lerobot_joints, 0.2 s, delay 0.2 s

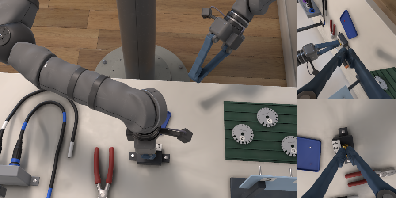R joints 70 27 -76 78 -143 106 -54, 616 -142 49, 6 3 -100, 94 -35 4, 1. L joints 55 55 -82 128 -148 35 -99, 469 37 114, 43 -73 -53, 12 63 -77, 0. Camera 894 -226 976, -42 13 -90, 30 96 0
{"right_j1.pos": 69.6, "right_j2.pos": 27.1, "right_j3.pos": -76.0, "right_j4.pos": 78.4, "right_j5.pos": -143.3, "right_j6.pos": 105.6, "right_j7.pos": -54.0, "right_grip.pos": 1, "left_j1.pos": 55.1, "left_j2.pos": 55.3, "left_j3.pos": -81.7, "left_j4.pos": 127.7, "left_j5.pos": -148.0, "left_j6.pos": 34.8, "left_j7.pos": -98.9, "left_grip.pos": 0}

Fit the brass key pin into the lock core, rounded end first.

{"right_j1.pos": 69.4, "right_j2.pos": 27.0, "right_j3.pos": -76.0, "right_j4.pos": 78.2, "right_j5.pos": -143.4, "right_j6.pos": 105.3, "right_j7.pos": -54.0, "right_grip.pos": 0, "left_j1.pos": 55.1, "left_j2.pos": 55.4, "left_j3.pos": -81.7, "left_j4.pos": 127.7, "left_j5.pos": -148.0, "left_j6.pos": 34.8, "left_j7.pos": -98.9, "left_grip.pos": 0}
